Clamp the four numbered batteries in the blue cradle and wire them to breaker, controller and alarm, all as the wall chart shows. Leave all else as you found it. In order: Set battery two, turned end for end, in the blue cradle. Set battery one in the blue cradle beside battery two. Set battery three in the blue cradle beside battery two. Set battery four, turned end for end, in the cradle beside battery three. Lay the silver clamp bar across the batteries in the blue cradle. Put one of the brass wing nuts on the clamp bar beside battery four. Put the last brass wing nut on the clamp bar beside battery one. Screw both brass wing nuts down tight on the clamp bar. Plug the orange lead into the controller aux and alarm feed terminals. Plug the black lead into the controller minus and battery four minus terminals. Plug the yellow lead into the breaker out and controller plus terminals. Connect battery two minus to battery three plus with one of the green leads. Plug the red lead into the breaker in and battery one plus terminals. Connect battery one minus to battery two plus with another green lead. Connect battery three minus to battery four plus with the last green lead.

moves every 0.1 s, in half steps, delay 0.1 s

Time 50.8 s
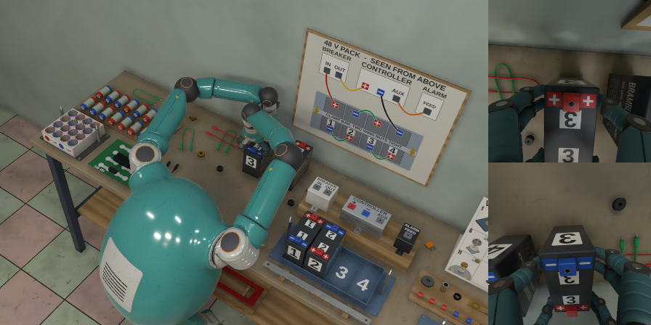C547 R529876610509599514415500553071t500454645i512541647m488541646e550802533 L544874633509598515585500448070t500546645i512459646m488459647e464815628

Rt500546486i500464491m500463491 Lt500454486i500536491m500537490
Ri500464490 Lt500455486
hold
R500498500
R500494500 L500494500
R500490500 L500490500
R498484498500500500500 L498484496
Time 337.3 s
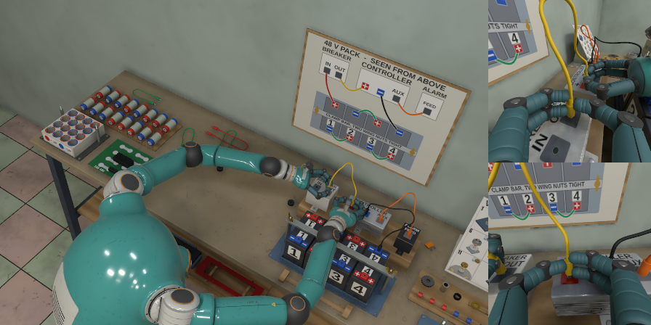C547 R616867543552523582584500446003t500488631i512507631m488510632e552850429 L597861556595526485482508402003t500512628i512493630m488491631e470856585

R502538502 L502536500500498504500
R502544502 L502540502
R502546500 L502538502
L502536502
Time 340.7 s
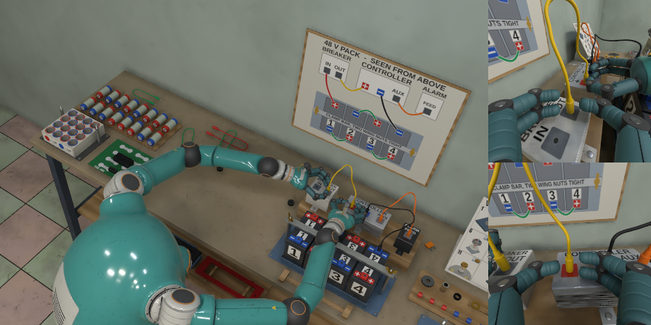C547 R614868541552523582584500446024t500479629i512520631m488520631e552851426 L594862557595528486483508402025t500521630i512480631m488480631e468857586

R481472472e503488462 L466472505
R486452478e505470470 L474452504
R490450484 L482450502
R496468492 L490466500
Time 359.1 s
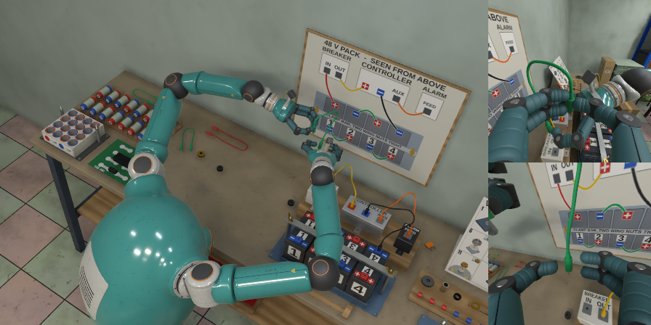C547 R582817564514535593597512481028t500476629i512521631m488522631e568812436 L571791557586523454453500412004t500512630i512492631m488490632e457800614

Rt500503500i500495500m500495500
R502498500500500500500t500504500i500495500m500495500
Rt500504500i500495500m500495500
R500500500t500504500i500495500m500495500
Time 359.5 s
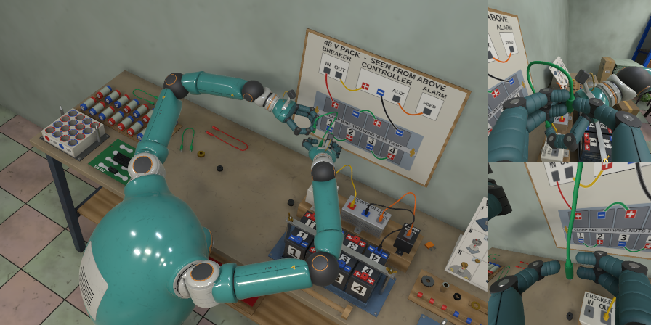C547 R582817566513536592597513481019t500480630i512516631m488516631e568811440 L571791557586523454453500412004t500512630i512492631m488490632e457800614

Rt500504500i500495500m500495500
Rt500504500i500495500m500495500
Rt500504500i500495500m500495500
Rt500504500i500495500m500495500
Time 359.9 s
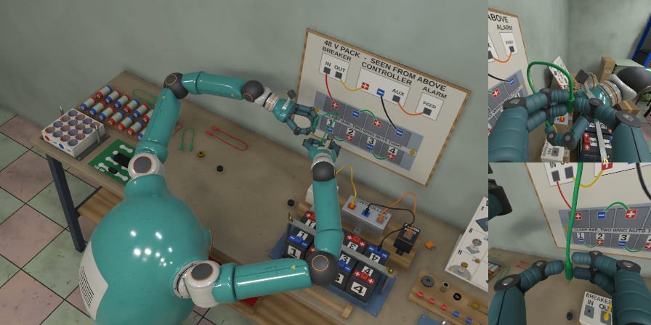C547 R582817566513536592597513481009t500484630i512510631m488511631e568811440 L571791557586523454453500412004t500512630i512492631m488490632e457800614

Rt500505500i500495500m500494500
Rt500499499i500494499m500500499
Rt500499499i500494499
Rt500511493i500492494m500491494
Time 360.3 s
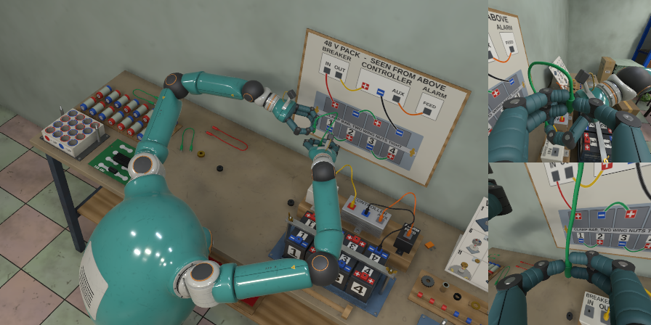C547 R582817566513536592597513481005t500485630i512506632m488509632e568811440 L571791557586523454453500412004t500512630i512492631m488490632e457800614

Rt500519488i500488491m500484491
Rt500518489i500490492m500485492
Rt500518488i500490493m500485492
Rt500515490i500488493m500493497
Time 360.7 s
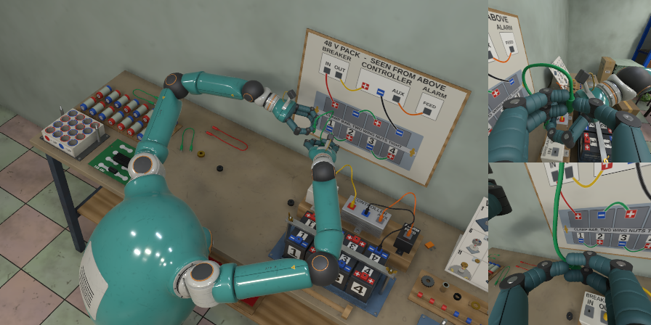C547 R582817566513536592597513481000t500491628i512504629m488499626e568811440 L571791557586523454453500412004t500512630i512492631m488490632e457800614

hold
Rt500506495i500496497m500502500
R498498500t500491500i500512500m500518503
Rt500480502i500521501m500527503
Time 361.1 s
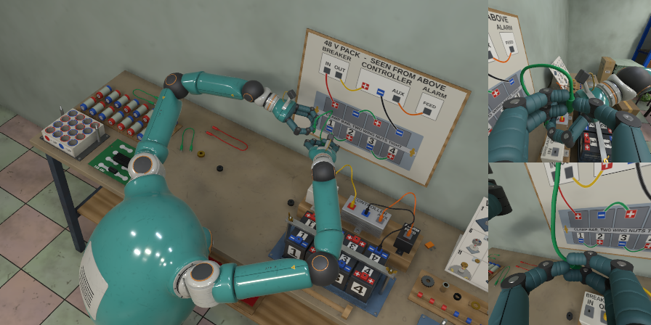C547 R582817566513536592597513481000t500492628i512505630m488500627e568811440 L571791557586523454453500412004t500512630i512492631m488490632e457800614

Rt500477503i500520501
Rt500484503i500518501m500519502
Rt500493501i500509500m500509500
Rm500505500
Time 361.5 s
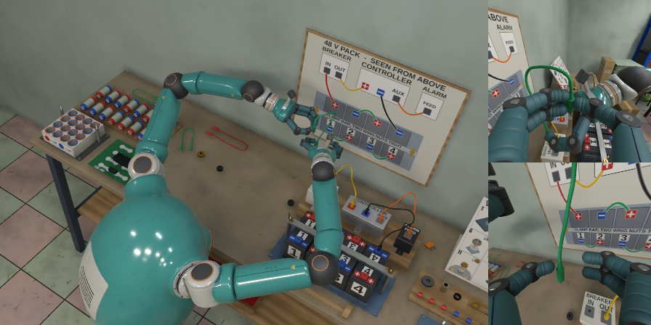C547 R582817566513536592597513481039t500470631i512526631m488526631e568811440 L571791557586523454453500412004t500512630i512492631m488490632e457800614

R500500496
R498496478t500501499e498492480
R495490458e495490458
R501476436504498494500e493492438
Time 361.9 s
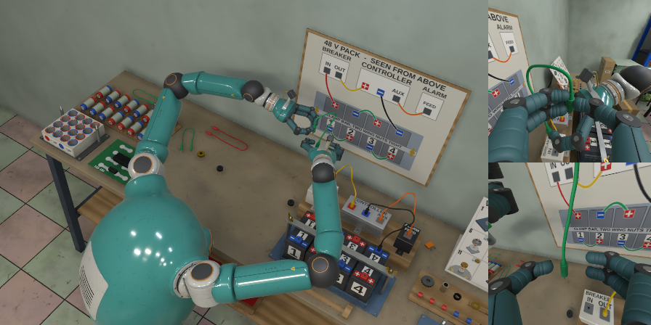C547 R581816563513536593597513481042t500470630i512529630m488529630e568811438 L571791557586523454453500412004t500512630i512492631m488490632e457800614

R509466424508496490500
R515458422510494486500
R517454426510492484500
R513460440508492486500
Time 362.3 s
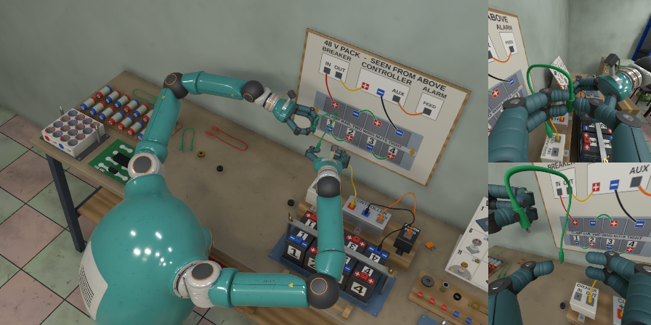C547 R584808547513529595599506485042t500470630i512529630m488529630e566811423 L571791557586523454453500412004t500512630i512492631m488490632e457800614

R511472456506496490500
R506484476504498494500
hold
hold
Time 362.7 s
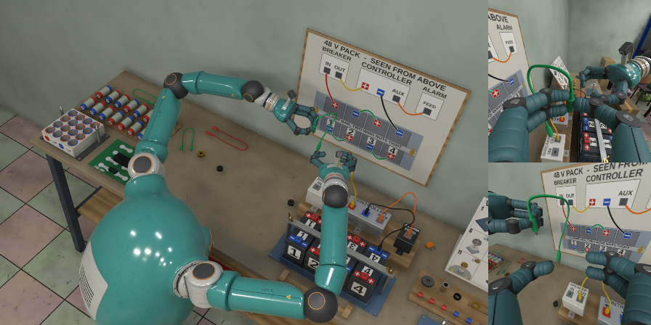C547 R585803539512524596599499488042t500470630i512529630m488529630e564813414 L571791557586523454453500412004t500512630i512492631m488490632e457800614

hold
hold
hold
R492530522504504500500t500499500
R485560544506506500500e504494514
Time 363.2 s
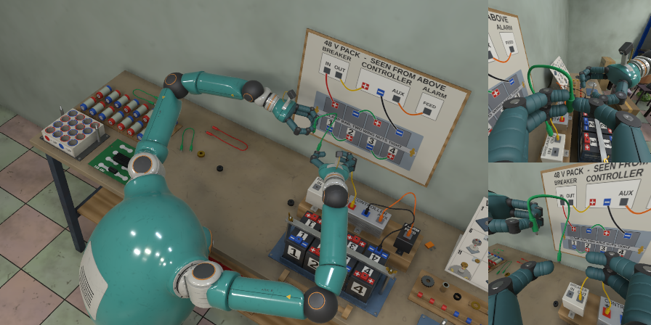C547 R585803539513524596599499487042t500470630i512529630m488529630e564813414 L571791557586523454453500412004t500512630i512492631m488490632e457800614

R479572552508506500500e508498524
R477566550508506498500e517530532 Le496498500
R475566548506506498500e529578541
R483552540508506498500e525588542
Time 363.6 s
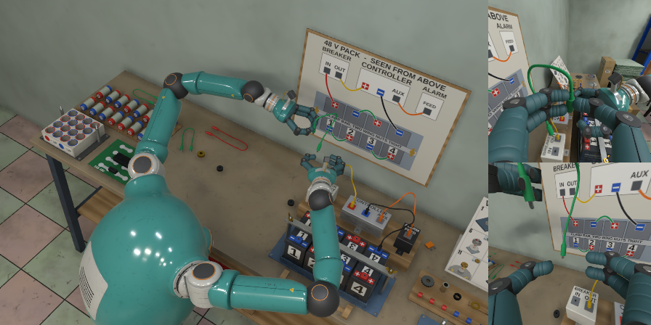C547 R580818551517519597599499483043t500469630i512529630m488529630e566815419 L571790557586523454453500412004t500512630i512492631m488490632e457800614

R492536522
R498506506
hold
hold
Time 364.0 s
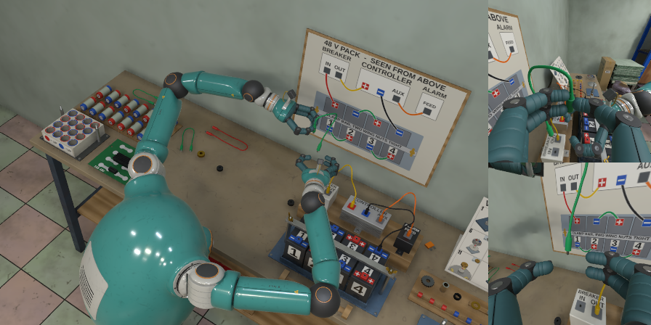C547 R578824555519516597598500481043t500469630i512529630m488529630e569827425 L571790557586523454453500412004t500512630i512492631m488490632e456800614

hold
R502500502500500502500t500502500i500499500m500499500
R504492516492500510500t500506500i500495500m500495500
R509486530484500518500
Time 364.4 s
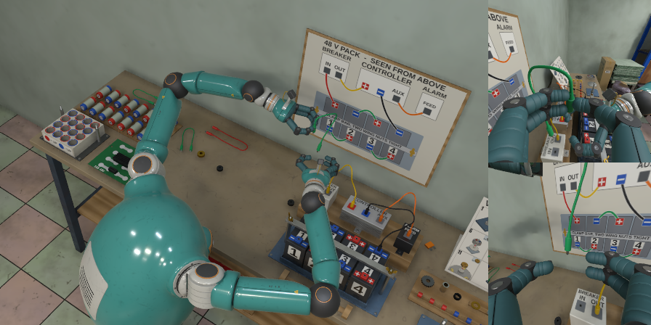C547 R579824555519517597598501481042t500470630i512529630m488529630e569827425 L571791557586523454453500412004t500512630i512492631m488490632e456800614

R509480536480498520500i500495500m500495500
R509484534480498520500t500503500i500495500m500495500
R505490536486498514500i500495500m500495500
R505498534492500510500i500495500m500495500
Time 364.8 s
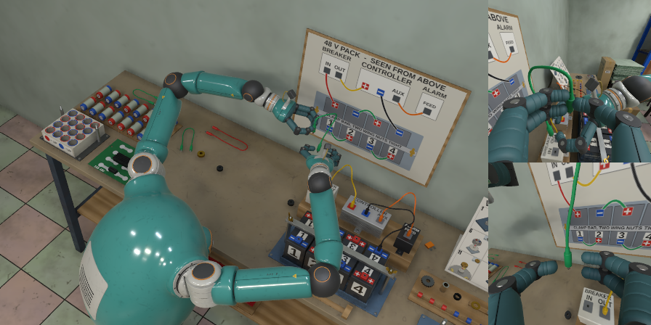C547 R581821563514532594597513481030t500476630i512523630m488523630e569816434 L571791557586523454453500412004t500512630i512492631m488490632e456800614

R504500522496500506500t500503499i500495500m500495500
Rt500503499i500495500m500495500
R500500500t500504500i500495500m500495500
Rt500504500i500495500m500495500
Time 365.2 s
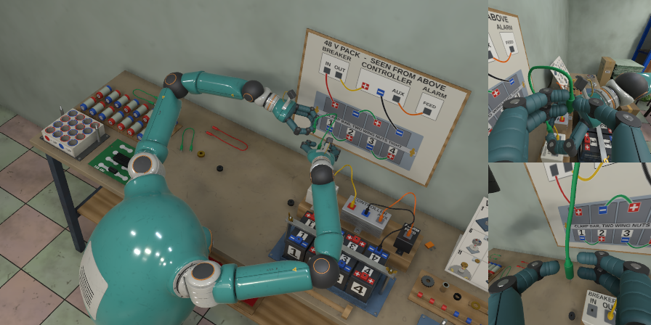C547 R581821567512535593597516481021t500479629i512517630m488517630e569815440 L571791557586523454453500412004t500512630i512492631m488490632e456800614

Rt500504500i500495500m500495500
Rt500504500i500495500m500495500
Rt500504500i500495500m500495500
Rt500504500i500495500m500495500
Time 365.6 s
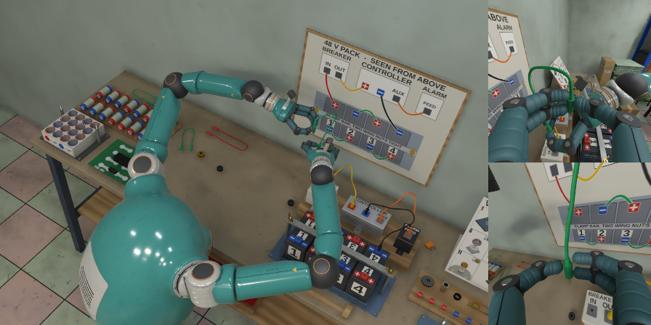C547 R581821567512535593597516481011t500483630i512511630m488511630e569815440 L571791557586523454453500412004t500512630i512492631m488490632e456800614

Rt500505500i500495500m500495500
Rt500499500i500498500m500501500
R500498500t500510494i500493495m500492495
Rt500519487i500485490m500484490
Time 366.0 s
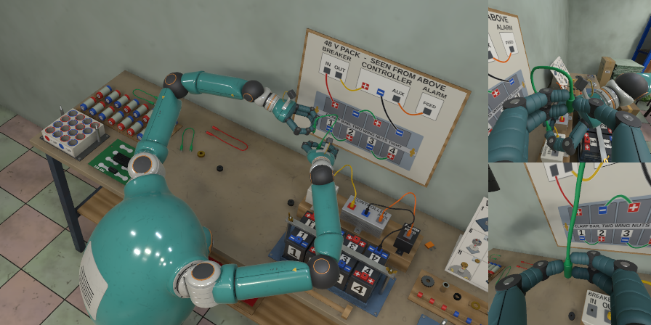C547 R581821567512535593597516481008t500484630i512508631m488510631e569815440 L571791557586523454453500412004t500512630i512492631m488490632e456800614

Rt500525481i500481486m500479486
Rt500523483i500481488
hold
hold
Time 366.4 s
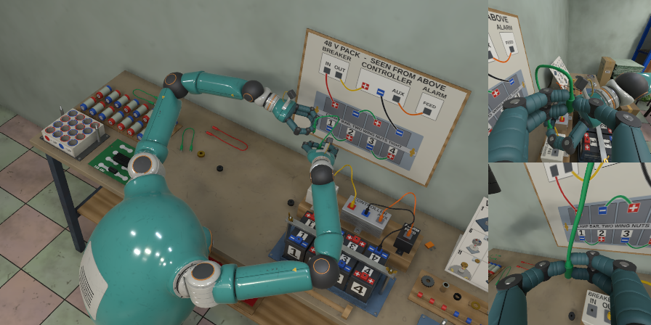C547 R581821567512535593597516481003t500488628i512507630m488509630e569815440 L571791557586523454453500412004t500512630i512492631m488490632e456800614

R508506478500502492500e498492474 L504524502500498500500
R515510454502504486500 L510554506500496502500
R519510444502504486500 L516582508502494504500
R519514446502502486500 L520598510502490504500e502506502
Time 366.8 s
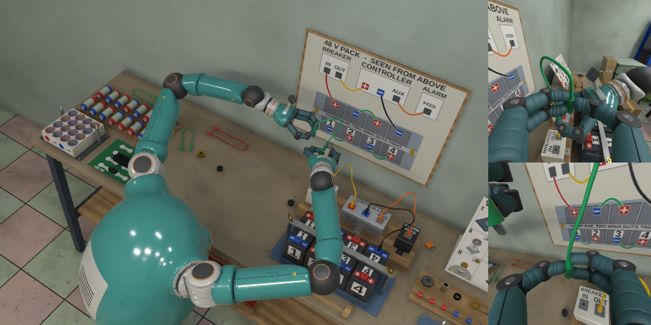C547 R583822560517534593597509479003t500488629i512507630m488509630e568814434 L573798558587524456455500411004t500512630i512492631m488490632e456801615

R519512448502502484500 L522608512502490504500e508504500
R519512446502504486500 L520604510502492504500
R517510446502504486500 L516586508500492504500
R517514450502502486500 L512566508500494504500
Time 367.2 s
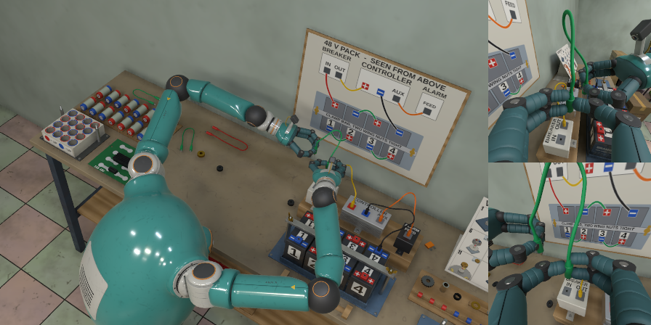C547 R588825548522530593597499477003t500488629i512507630m488509630e567816422 L578821561589527463461500408004t500512630i512492631m488490632e458803615

R509506470 L506534504
R502500490500500498500 L502510502500498500500
hold
hold
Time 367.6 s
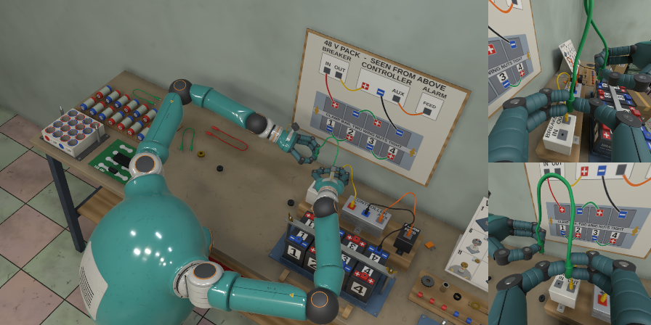C547 R589826543525528593597494476003t500488629i512507630m488509630e565817415 L579827562590528465464499407004t500512630i512492631m488490632e460809617

hold
B500500499
B501499490
B502497473
L502500498 B503495455
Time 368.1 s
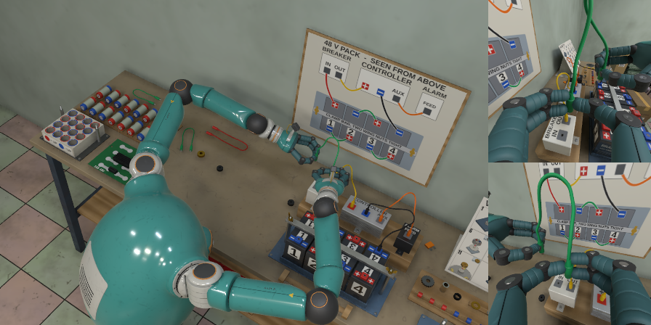C547 R590825541526529592597494475003t500488629i512507630m488509630e565817414 L580827560589528464463499407004t500512630i512492631m488490632e462809616

B504494444
B505494440
B505494444
B503496455
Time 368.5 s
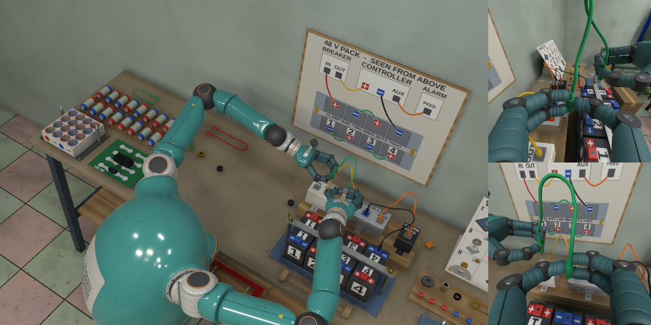C547 R600826517540528587592494460003t500488629i512507630m488509630e555817395 L593827537582528451449499414004t500512630i512492631m488490632e485809611

B502497472
hold
hold
hold
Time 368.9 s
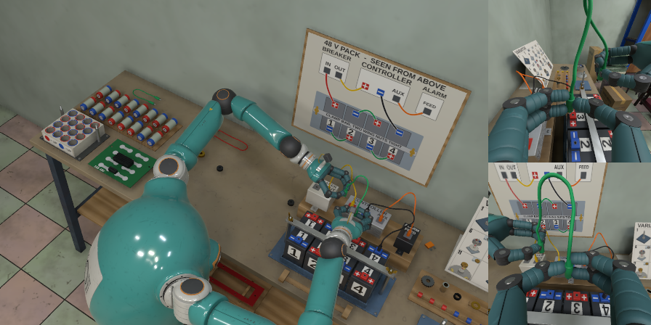C547 R604825501548528583588494452003t500488629i512507630m488509630e548817384 L599827522577528443441499419004t500512630i512492631m488490632e499809606

hold
hold
R510518504498496500500 L498518492500498500500
R520538512498490500500 L496538484500496500500
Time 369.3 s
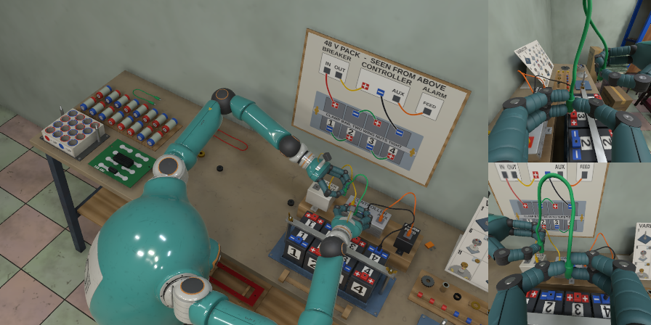C547 R604826502547528583588494452003t500488629i512507630m488509630e548817385 L599827523578528443441499419004t500512630i512492631m488490632e498809606

R530562519496486500500 L496558478500494500500
R538572523494484498500 L496568474498494500500
R536580521494484498500 L496572478498494500500
R528580517496486498500 L496570484e516564498
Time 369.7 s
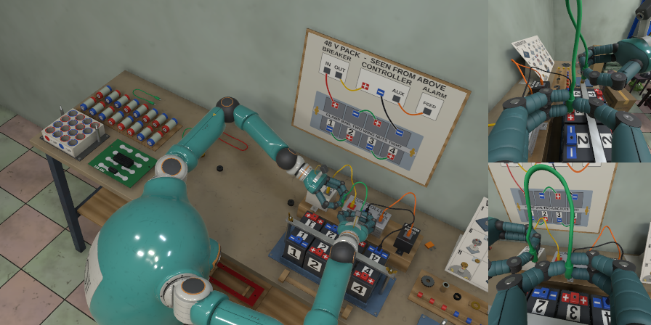C547 R610838506539531586592492461003t500488629i512507630m488509630e552823389 L598839518580528446444499417004t500512630i512492631m488490632e503821607

R516572510498492498500 L496562490e508552500
R506562504 L498552496e504550500
R502548500 L498542498e500550500
R500540500 L500534500e498546500
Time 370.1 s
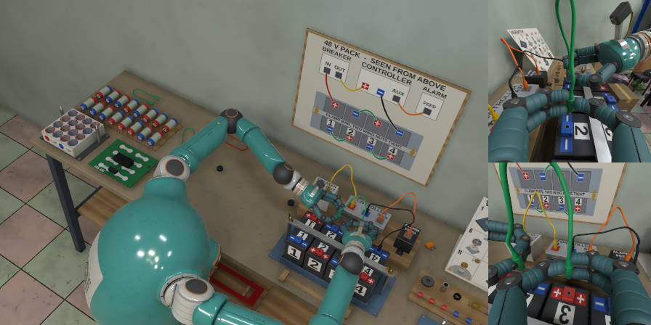C547 R614854508534532588594491467003t500488629i512507630m488509630e555835393 L598852516581527447446499416004t500512630i512492631m488490632e505834607

R500522500 L500518500
R500510500 L500508502
hold
hold
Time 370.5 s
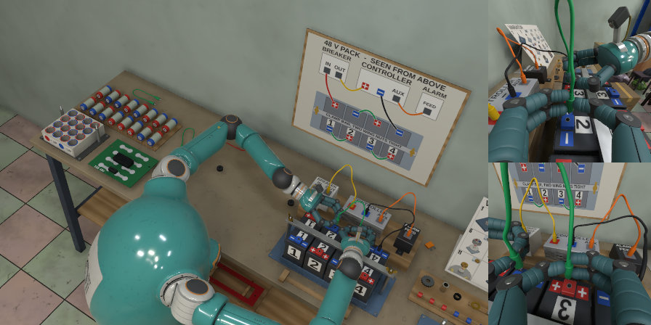C547 R614859508534532588594491467003t500488629i512507630m488509630e555837393 L598857516581527448446499416004t500512630i512492631m488490632e505840606

hold
hold
R502510496 L502510500498500498500
R502518494500498500500 L502520502
R502520496 L500520500498498498500e496538498
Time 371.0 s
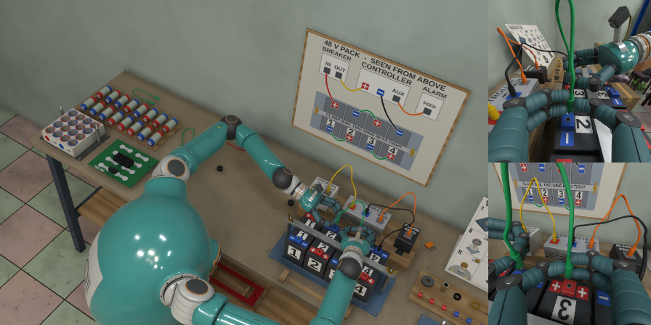C547 R614860508534532588594491467003t500488629i512507630m488509630e555838393 L598858516581527447446499416004t500512630i512492631m488490632e505841606

R502514500 L500512500e498534498
R500514502 L500514500e498528498
R498518500 L500518500e498526498
R500518500 L500518498t500481486i500516489m500518489e496526496
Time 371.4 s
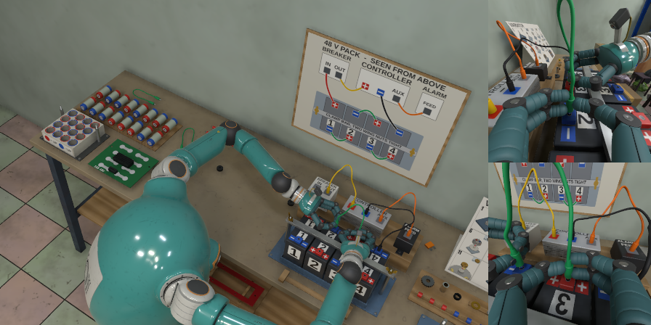C547 R614864508533533588594491468003t500488628i512507630m488509630e555841393 L598862517581526448447498416004t500512630i512492631m488490632e504848606

R500526500 L500526498t500479483i500518487m500520487e496528496
R500528500 L500530498t500477481i500520486m500522486e496530496
R500536500 L500536498t500476480i500521485m500523485e496534496
R500532500 L502534498e496532496
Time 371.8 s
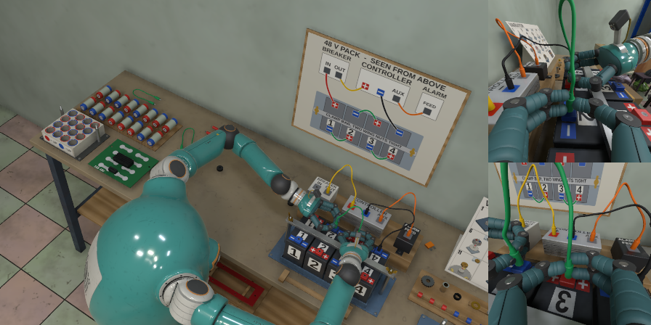C547 R614866508534532589594490468003t500488628i512507630m488509630e555843393 L598864517582525448446499416004t500512630i512492631m488490632e503853606

R500536500 L502538500e494532494
R502538500 L502538500500500506500e496526496
R502536500
R502526498 L502528500
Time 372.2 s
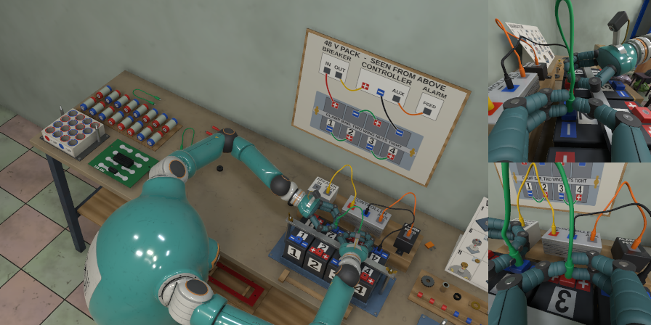C547 R614866508534531589594490467003t500488628i512507631m488509630e555844394 L598864517582523448446500416004t500512630i512492631m488489632e503856605

R502516498 L502518500e498510498
R502508498 L502510500e498510498
R502500498 L502504500e500508498
R500500498 L502502500e500506498
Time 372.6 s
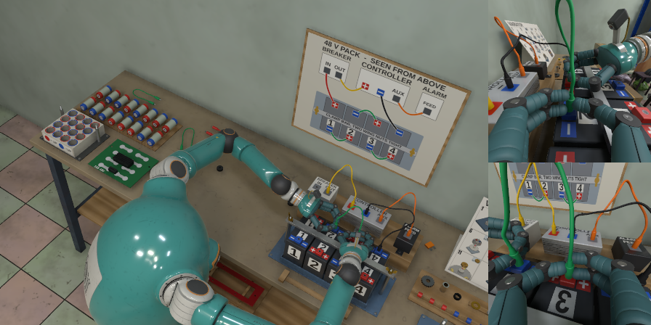C547 R614866508534532588594490468002t500489627i512506631m488509630e555843394 L598864517581525448446499416004t500512630i512492631m488490632e503856605

hold
hold
Rt500520486i500484486m500478487
Rt500520487m500478488
Rt500515491i500490490m500483491 Lt500480485i500515489m500518488
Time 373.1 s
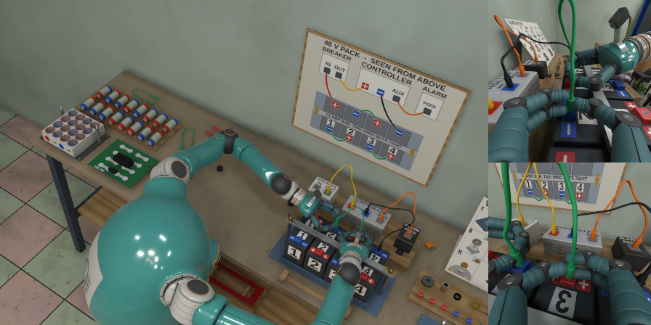C547 R614866508533533588594490468000t500490626i512503631m488510630e555842393 L598864517581526448446499416004t500512630i512492632m488490632e503857605

Rt500503498i500503496m500496497 Lt500494495i500502495m500505495
R500500498t500491502i500515499m500507500 Lt500506498i500490498m500493498
Rt500489503i500517499m500510500 Lt500510500i500488499m500490499
Rt500488504i500516500m500510501 L500502500t500511501i500487501m500489500
R500502500t500493502i500508501m500506501 Lt500507501i500493501m500491501
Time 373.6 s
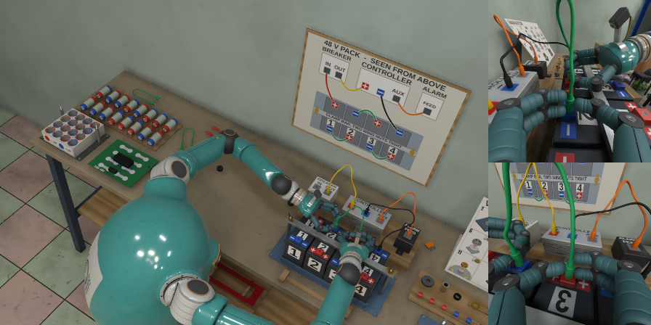C547 R614866508534533588594490468013t500484628i512514630m488515630e555842393 L598864517581526448446499416013t500516629i512486630m488486630e503857605

Rt500498501i500502501m500502501 Lt500502500i500498500m500496500
Rt500501500i500499500 L500500500m500501500
Rm500499500 Lt500499500i500501500m500502500
Ri500499500 L500500500
R500500500
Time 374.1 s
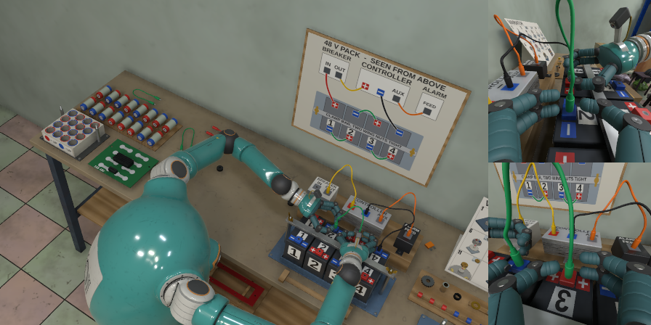C547 R614866508533532589594491468025t500479630i512521631m488520631e555843393 L598864517581526448446499416025t500522630i512480630m488480631e503857605

L500500500
hold
R500500498 L498500500
R498498496 L496498502
R496498490 L492498506
R494496482 L484496510
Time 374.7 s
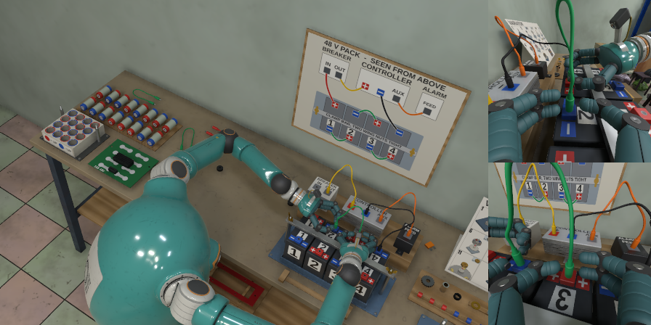C547 R614865507533532589594491468024t500479630i512520631m488520631e555842393 L597863517581526448446499416024t500521630i512480630m488480631e503857605

R490492474 L476492514
R487482470 L472482519
R487474468 L470474519
R489458472 L476458516
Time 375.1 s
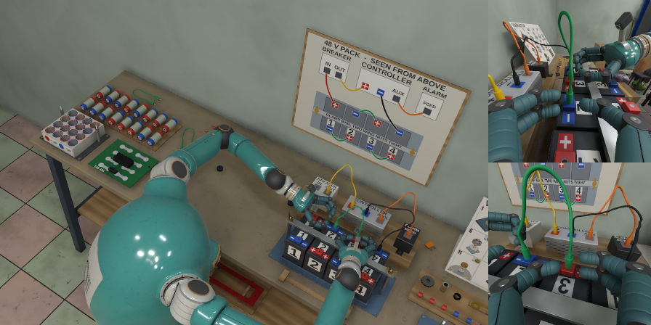C547 R612862501533532588594491468024t500479630i512520631m488520631e552841388 L592860520581526448446499416024t500521630i512480630m488480631e499855608

R492446478e488464478 L482446512
R496458488 L490460506
L496486502
hold
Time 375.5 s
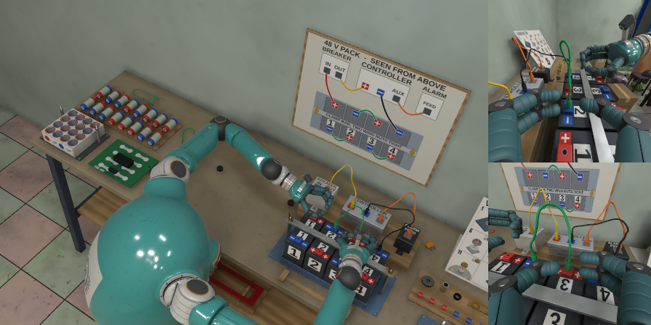C547 R610853497533533588594490468024t500479630i512520631m488520631e550835383 L588852522581526448446499416024t500521630i512480630m488480631e496847612

L502500500
hold
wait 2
R498502502
hold
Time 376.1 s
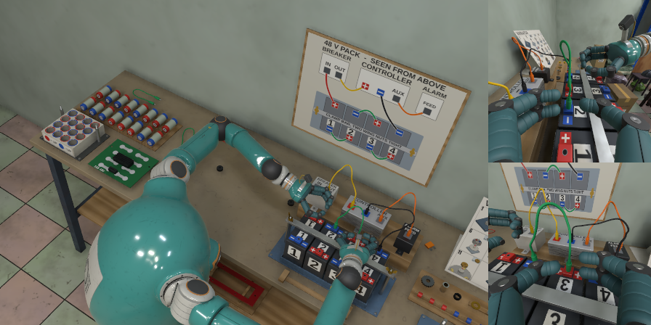C547 R610853497533532588594491468024t500479630i512520631m488520631e550835384 L589852522581526448446499416024t500521630i512480630m488480631e496847612

R500500500
hold
L500500500
R500496500t500493500i500507500m500507500 L498492504i500501500m500501500
R500488500t500491500i500509500m500509500 L492470512t500492496i500506497m500507497
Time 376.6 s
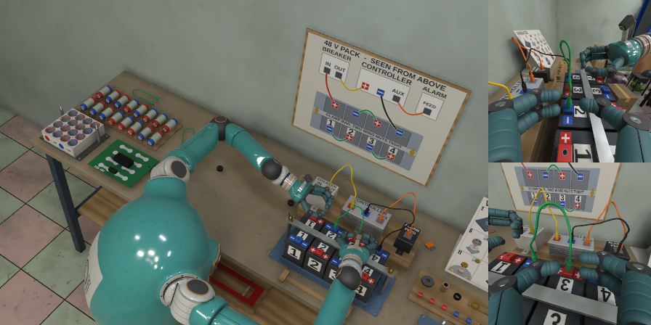C547 R610854497533532588594491468024t500479630i512520631m488520631e550835384 L589852522581526448446499416024t500521630i512480630m488480631e496847612

R500480500 L483464528506500506500t500498500i500501500m500501500
R498478500 L469488555522502520500t500491496i500507497m500507497
R498478500 L457512577533504533500t500502501i500499501m500500501
R498478498 L448526593537504537500t500494497i500506498m500506498
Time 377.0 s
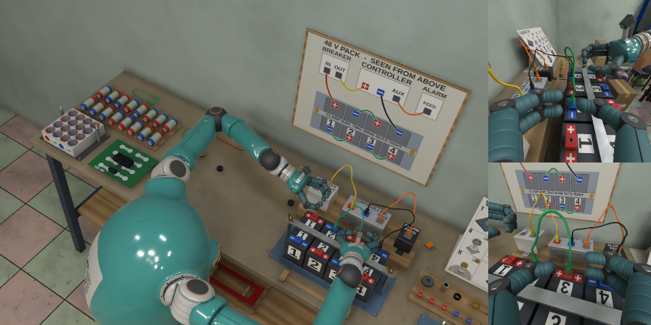C547 R610850497533533588594491468041t500471630i512528631m488528631e550833384 L585848529579535450446501416016t500517628i512483629m488484629e490835615

R498480496 L442534601539506539500t500503502i500498502m500498502
R494480494 L438536601539506541500
R494480492 L438536599539506541500
R494482492502502502500 L438538599539506539500m500498501
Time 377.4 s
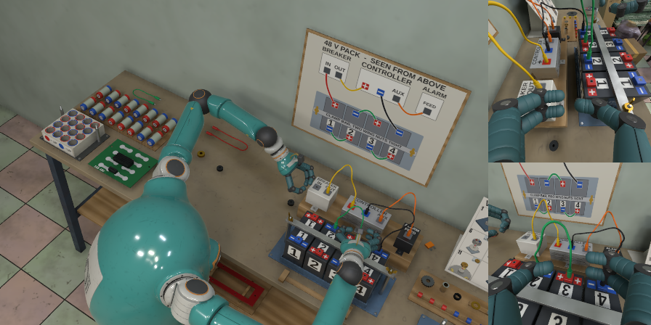C547 R609845497533533588594491468042t500470630i512529631m488529631e549831383 L572855551563568462442509419014t500516628i512485630m488485630e476820619

R494482492504502504500 L440538601539506539500
R492482492506502502500 L440538601541506541500e490484498
R492482490 L442540601541506541500
R492484490504500502500 L442540601541506539500
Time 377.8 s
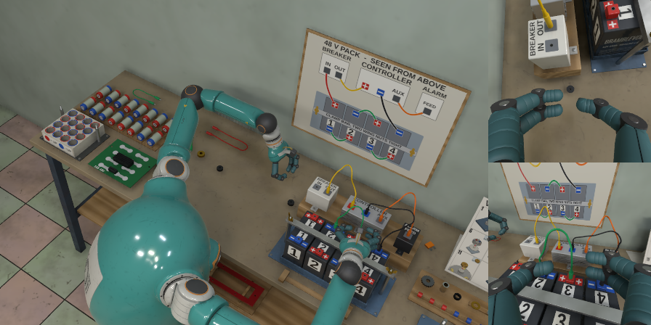C547 R608841495534531589594493466042t500470630i512529631m488529631e548829381 L557863573537591483435513425017t500518629i512483630m488483631e471817619

R492484490504500504500 L442542601541504539500
R492482490504502502500 L442540601541504539500
R490482490 L440540601539504537500
R490484490504500502500 L440542603529504527500
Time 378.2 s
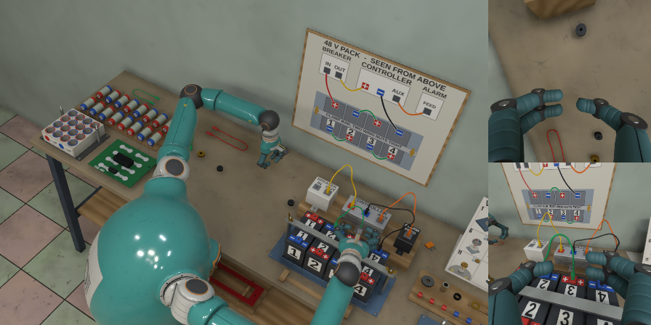C547 R606837493534528589594495465042t500470630i512529631m488529631e546828378 L544872596509599510428513432017t500518629i512483630m488483631e470817620

R490482490504500502500 L438542605518502518500
R492484490504502502500 L436542603
R492482490504502502500 L436540603504500502500
R490482490 L436540605
